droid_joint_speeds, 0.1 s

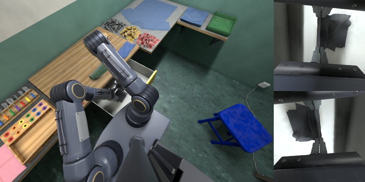R joints 0 65 -31 123 -26 -29 -78, 374 -281 710, 29 1 -96, 96 2 29, 2. L joints -44 87 3 90 -96 22 46, 372 -180 697, 29 -17 -94, -96 -1 -29, 3. Torso joints 544. Base. Head -55 66. Camera 7 -50 1534, 23 -33 -91, -82 -57 0

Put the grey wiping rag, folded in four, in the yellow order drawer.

[0.28, 0.15, 0.10, -0.11, 0.00, -0.50, -0.25, 1.00, -0.12, 0.15, -0.08, -0.08, -0.53, 0.24, 0.59, 1.00, -0.014, 0.000, 0.000, 0.00, 0.00, 0.00]
